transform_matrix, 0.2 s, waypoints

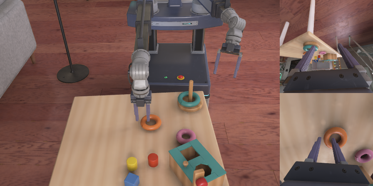R 893 -119 35, 1 0 -100, 0 100 0, 36. L 638 244 96, 63 -22 -74, 32 95 0, 80. Camera 1775 17 877, -78 -12 -62, -11 99 -6
right matrix: -1.000 -0.001 0.005 0.893 -0.001 1.000 -0.003 -0.119 -0.005 -0.003 -1.000 0.035; gripper: 0.036
left matrix: -0.704 0.321 0.633 0.638 0.238 0.947 -0.216 0.244 -0.669 -0.001 -0.743 0.096; gripper: 0.080

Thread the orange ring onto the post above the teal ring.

right matrix: -1.000 -0.001 0.006 0.894 -0.001 1.000 -0.002 -0.119 -0.006 -0.002 -1.000 0.030
left matrix: -0.704 0.321 0.633 0.637 0.238 0.947 -0.216 0.244 -0.669 -0.001 -0.743 0.091
